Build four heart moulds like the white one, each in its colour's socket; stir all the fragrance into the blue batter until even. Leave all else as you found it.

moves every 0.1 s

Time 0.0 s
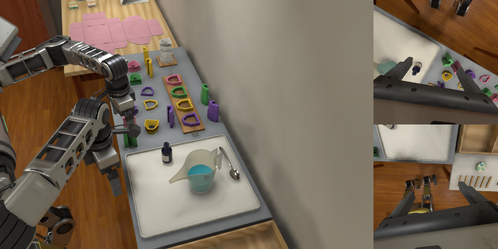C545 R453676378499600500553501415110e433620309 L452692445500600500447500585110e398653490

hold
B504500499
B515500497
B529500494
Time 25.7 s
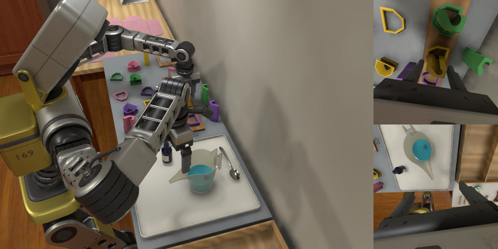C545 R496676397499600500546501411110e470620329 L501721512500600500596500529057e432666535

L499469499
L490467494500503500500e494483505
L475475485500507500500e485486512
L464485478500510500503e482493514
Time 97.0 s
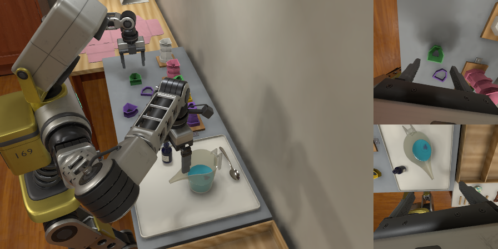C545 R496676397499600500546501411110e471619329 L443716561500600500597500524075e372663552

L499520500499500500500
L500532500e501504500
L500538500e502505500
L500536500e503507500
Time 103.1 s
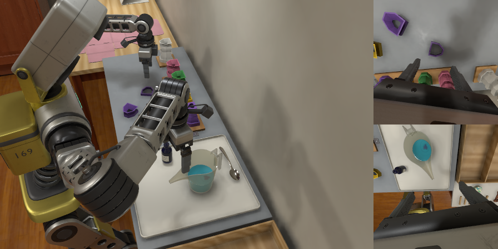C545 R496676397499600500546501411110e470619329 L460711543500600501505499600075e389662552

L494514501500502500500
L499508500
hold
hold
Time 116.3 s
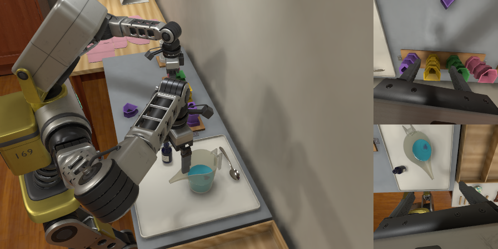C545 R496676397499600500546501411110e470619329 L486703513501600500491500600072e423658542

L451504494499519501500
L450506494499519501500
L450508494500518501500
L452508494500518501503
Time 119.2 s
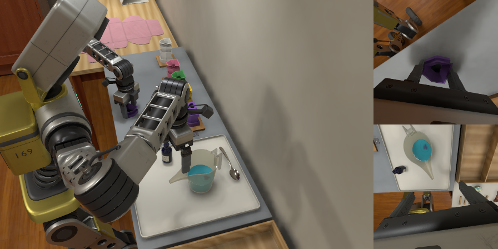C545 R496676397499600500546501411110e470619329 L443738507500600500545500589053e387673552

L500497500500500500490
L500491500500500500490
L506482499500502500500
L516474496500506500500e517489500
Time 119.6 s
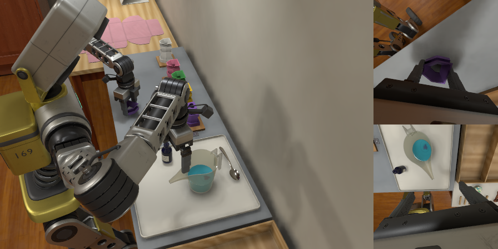C545 R496676397499600500546501411110e470619329 L445732507500600499548500588053e388672552

L528472493500510500500e531488497
L537474491500514500500
L542477490500516500500
L544479489500516500500
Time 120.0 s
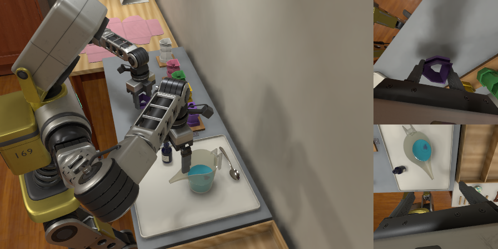C545 R496676397499600500546501411110e470619329 L462721503500600499565501576053e404667550

L546480489500516499500
L546481489501517499500
L546481489501517499500
L546482489500517500500
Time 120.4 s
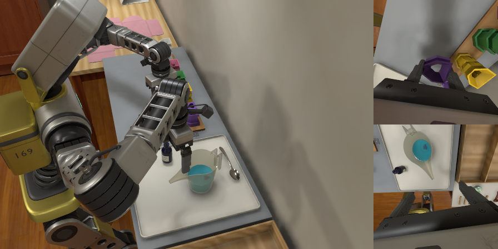C545 R496676397499600500546501411110e470619329 L482713498500600500582500557053e422664542

L545483489500517500500
L544485489500516499500
L541489490500515499500
L539494491500514499500e525492473
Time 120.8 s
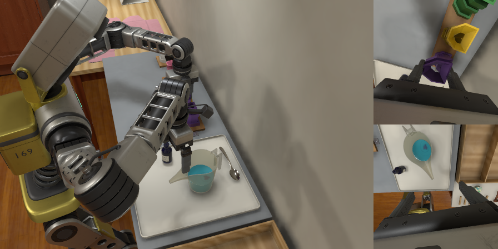C545 R496676397499600500546501411110e470619329 L500707494499600499593501536053e437661531

L530501494501511499500
L515509497
L504511500500501499500
hold
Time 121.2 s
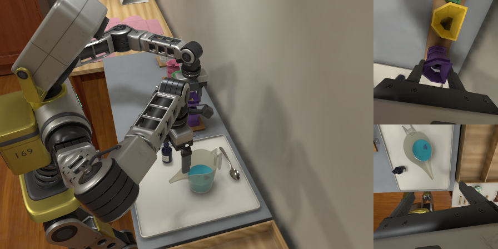C545 R496676397499600500546501411110e471619329 L507710493500600500596500529053e442660524

hold
hold
L500505500
L500510500
L500512500
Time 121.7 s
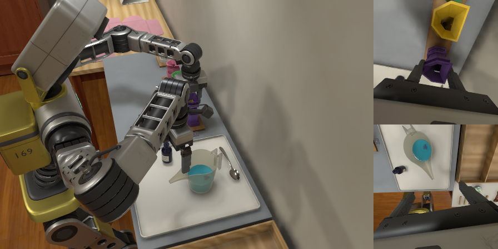C545 R496676397499600500546501411110e471619329 L506712493500600500596500529053e442662525

L500511500
L500510500
L500509500
L500505500
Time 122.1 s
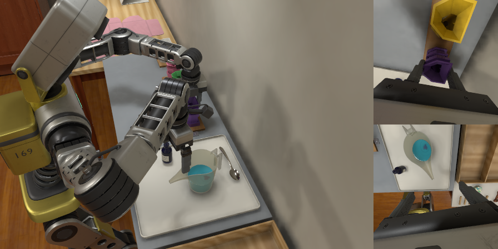C545 R496676397499600500546501411110e471619329 L506716493501600500596500529053e442664525

L500502500
hold
hold
R501495496500502500500 L500502500501500500516
R501492490500505500500 L500501500
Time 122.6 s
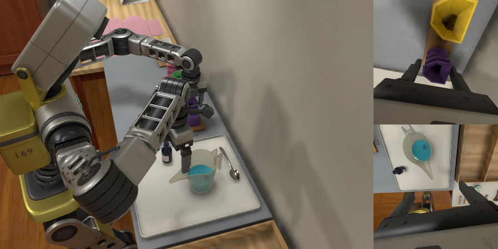C545 R496675396499600500545501411110e470619329 L506717493500600500596500529069e442664525

R503495475500511500500 L500494500500501500500
R504500463500517500500 L500486500
R504504464500516500500 L500481499500501500500
R503506472499513500500 L499479498501502500500
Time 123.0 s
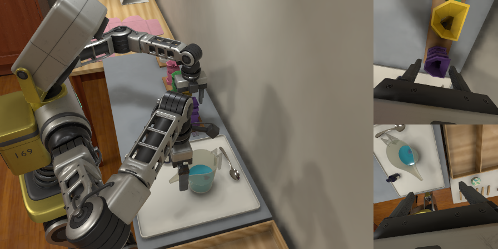C545 R498675383499600501527501404110e467632319 L506712492500600500596500528069e442662525

R502506476499512500500 L499479498502503501500
R502507476499511499500e497535487 L499479498502504501500
R503508475499511499500e487519489 L498484496503509501500
R503508475499511500500e473496491 L496491493506516500500e504489496
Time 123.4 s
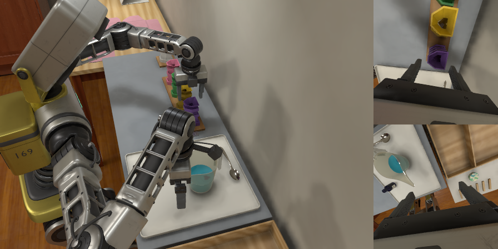C545 R499678373500600500510500400110e464644313 L506703491499600504598500520069e443657523

R502508474500512500500e465484492 L494495491508521501500e502489493
R502509472500513500500 L494495490509522501500
R503513466500516500500 L493497486511529499500
R504517459500519500500 L492500482514537497497
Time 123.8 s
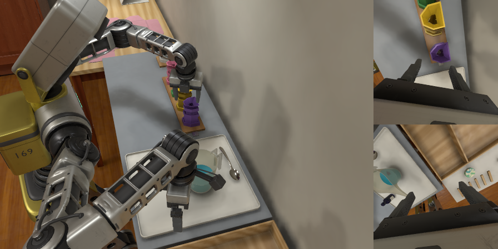C545 R500682360500600501489501401110e449638310 L503702487503598517599500483069e444653521

R504520459499518500500 L492501480515541494500
R504522464499516500500 L494502479514542492500
R503520478499510500500 L495502478512542490500e495491505
R501516491500504500500 L494502476511542489500
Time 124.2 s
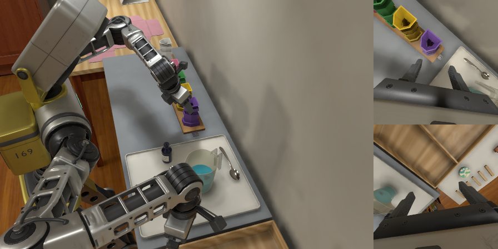C545 R502692345500600500466500406110e439636310 L500702476534590528563500422066e443650521

R500509499 L494502475509542487500
R500503501 L494502473506542485500
L493502471503543484500
L492501470501543484500
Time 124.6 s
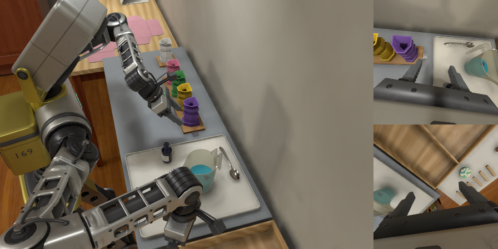C545 R502694345500600500466500406110e439636310 L497703463565576502503500400066e438651528

R500500500 L491501469498542484500
L490501468496542485500
L488502469493541486500
L487503470491540487500
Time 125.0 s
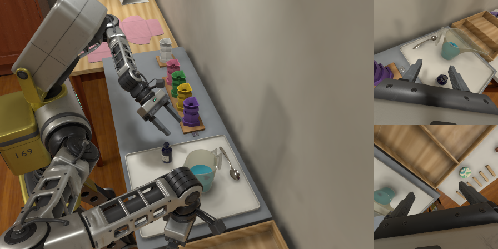C545 R502694345500600500466500406110e439636310 L492704450567559455444500417066e428657538

L486507471490538489500
L488510475489534491500
L492513485492522495500
L497514494496510498500
